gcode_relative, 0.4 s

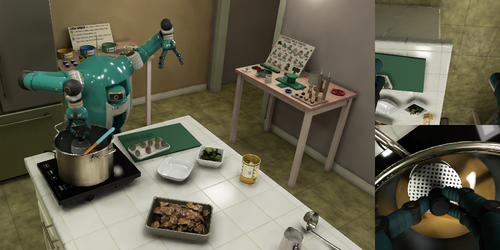R 401 -498 218, 4 3 -100, 73 68 5, 13, tips 0 -16 143, 12 13 146, -12 16 146. L 279 309 306, 28 -11 -95, 35 94 0, 126, tips 0 75 145, 12 -74 146, -12 -74 146. Base. Camera 1594 -1388 1115, -49 71 -50, 80 59 6

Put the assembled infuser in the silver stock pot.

T1 G91 G1 X-0.6 Y0.1 Z-7.6 A0.0 B0.0 C0.0 S0.0
